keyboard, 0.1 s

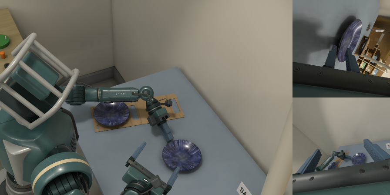R 52 1041 810, 45 8 89, 81 38 -44, 110. L 115 1451 1242, 46 56 -69, 30 -83 -47, 23. Base. Camera 2289, 1 70 71, 100 -1 0

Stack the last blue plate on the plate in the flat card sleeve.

L> d3 f3 s4
